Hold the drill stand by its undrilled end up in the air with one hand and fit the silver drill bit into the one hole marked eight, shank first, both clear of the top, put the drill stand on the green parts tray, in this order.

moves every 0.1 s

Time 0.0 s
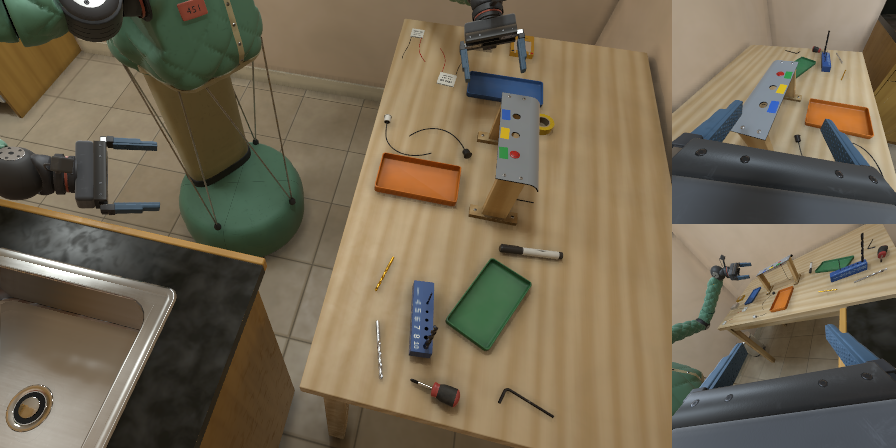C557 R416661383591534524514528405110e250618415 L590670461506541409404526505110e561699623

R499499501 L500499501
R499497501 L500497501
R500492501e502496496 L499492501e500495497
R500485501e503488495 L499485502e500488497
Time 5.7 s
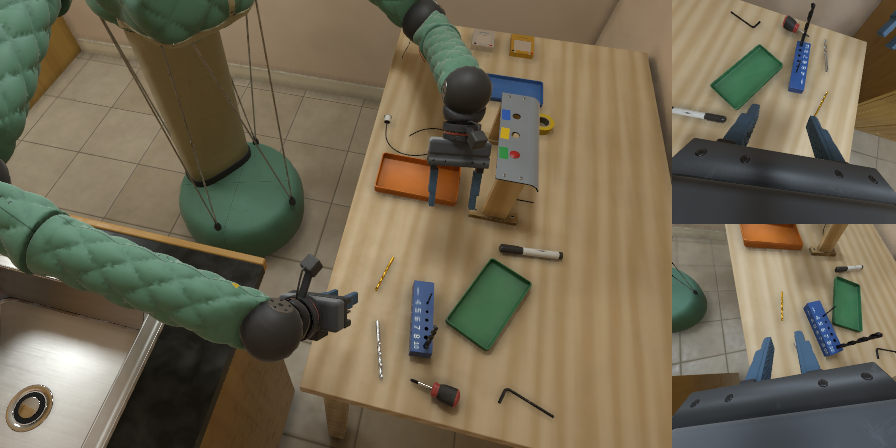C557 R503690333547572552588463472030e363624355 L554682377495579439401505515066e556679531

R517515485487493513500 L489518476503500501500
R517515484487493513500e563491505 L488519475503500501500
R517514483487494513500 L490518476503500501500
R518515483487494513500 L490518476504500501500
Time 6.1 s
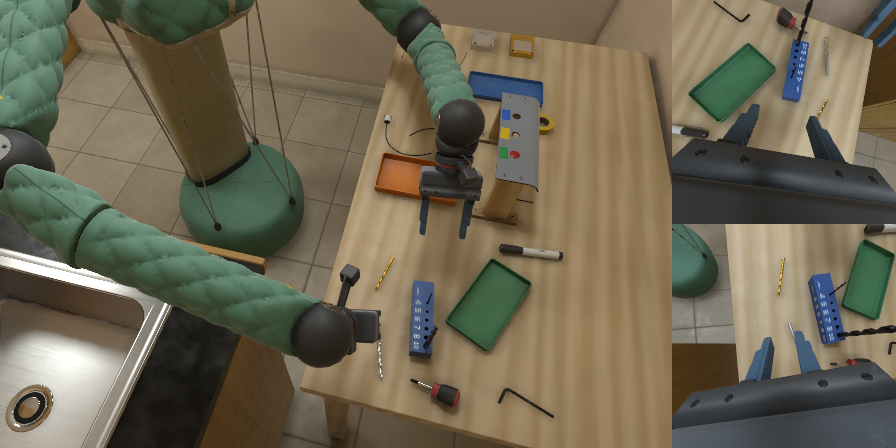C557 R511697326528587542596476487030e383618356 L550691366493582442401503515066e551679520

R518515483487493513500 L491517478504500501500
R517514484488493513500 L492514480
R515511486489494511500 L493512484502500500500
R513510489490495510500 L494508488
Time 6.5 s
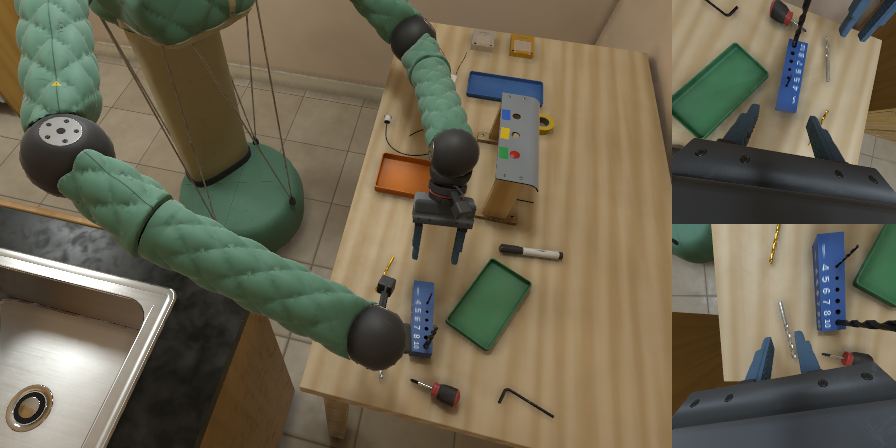C557 R518704318508596528600492499030e404616361 L547698356492584446401501515066e546678510

R508507492492497507500 L496504493501500500500
R505503497495498504500 L497502496
R501500499
R500499501499500501500
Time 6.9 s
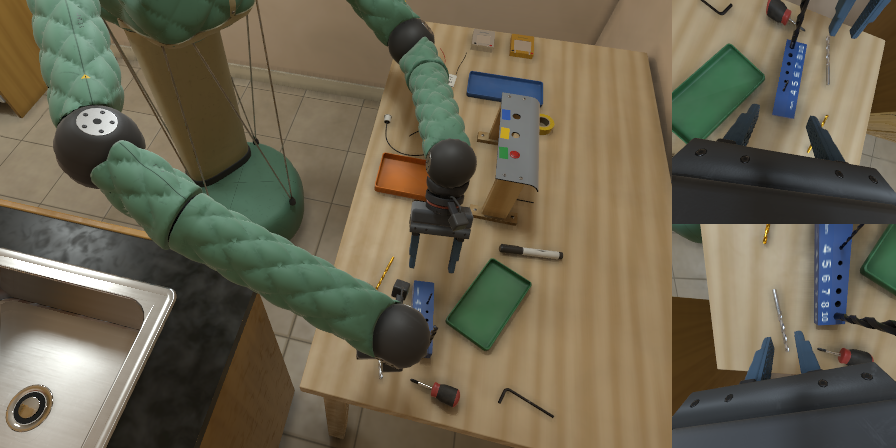C557 R520706315500598521600499502030e412616364 L545700354492585447401501515066e545677508

hold
hold
R500498502
hold
R499497503
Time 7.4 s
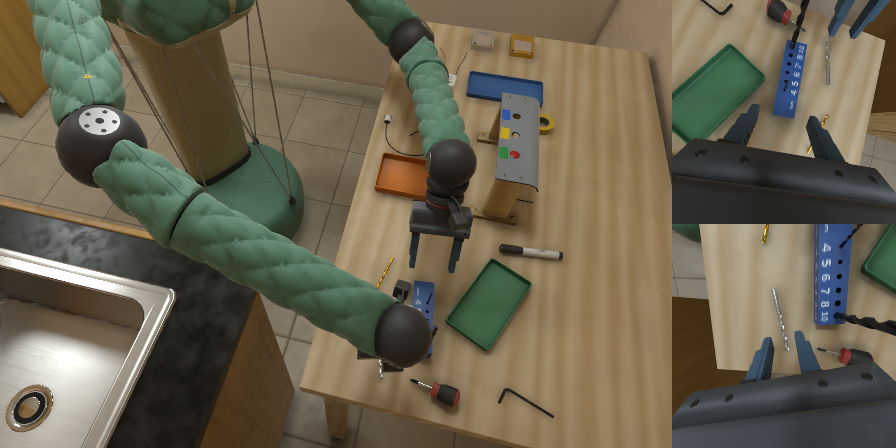C557 R521706315500598521600500502030e413616365 L545700354492585447401501515066e545677508

L500497502
R499497503
L500497502
hold
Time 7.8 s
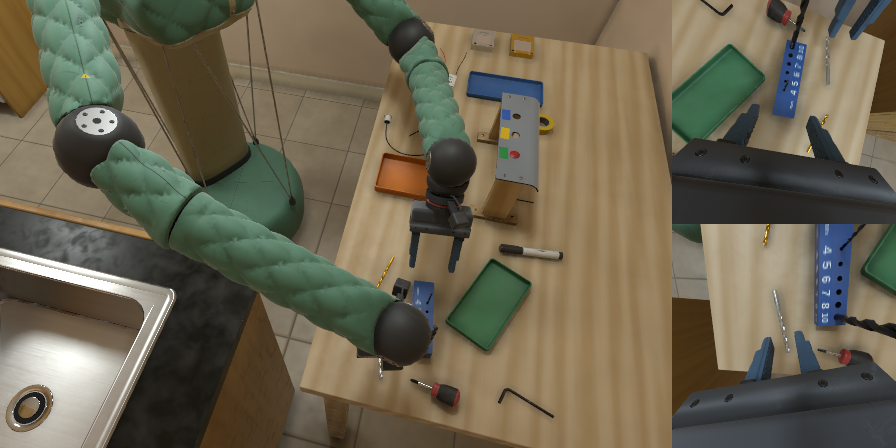C557 R520706316500598521600500502030e412616364 L545700354492585447401501515066e545677508

hold
R499502504 L499503500
R499508507 L498508497500500501500
R498516510500501500500 L497518493
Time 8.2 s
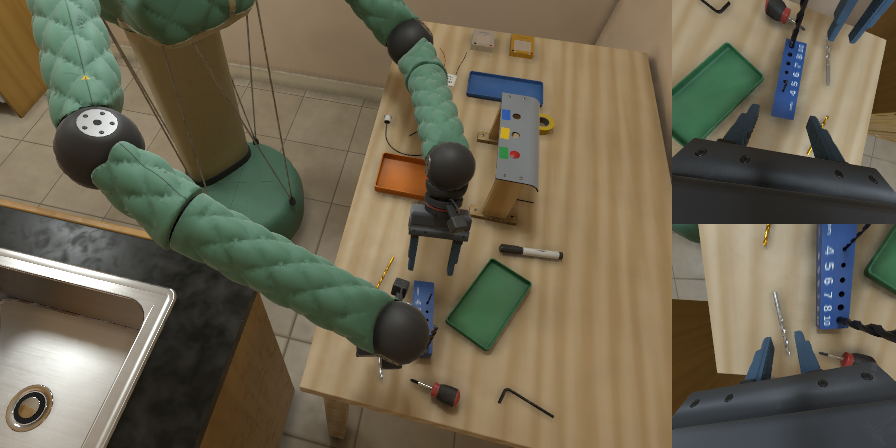C557 R520708317500598521600500502030e412617364 L545702353492585447401500515066e544678507

R497522511 L496525490e483506483
R497521508 L496528490500499500500
R499517505 L496527492500499500500
R500513503 L499522497
